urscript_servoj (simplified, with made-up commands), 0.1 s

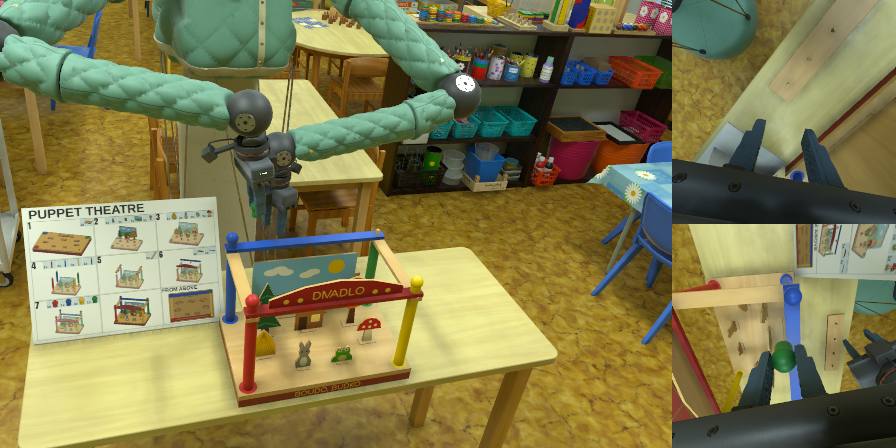R joints 76 40 -88 107 -100 80 150, 734 -97 354, -1 12 -99, -99 -11 0, 26. L joints 63 30 -99 114 59 -80 24, 558 -3 182, 0 0 -100, 90 43 0, 43. Torso joints 911. Camera 1790 -391 1006, -77 35 -53, 35 93 11
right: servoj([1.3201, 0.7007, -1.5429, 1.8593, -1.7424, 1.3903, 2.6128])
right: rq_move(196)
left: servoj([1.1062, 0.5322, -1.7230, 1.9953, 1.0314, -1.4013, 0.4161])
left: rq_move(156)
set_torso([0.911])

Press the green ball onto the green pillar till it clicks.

right: servoj([1.3259, 0.6032, -1.5400, 1.8282, -1.7397, 1.4122, 2.5879])
right: rq_move(254)
left: servoj([1.1064, 0.5315, -1.7231, 1.9960, 1.0309, -1.4020, 0.4173])
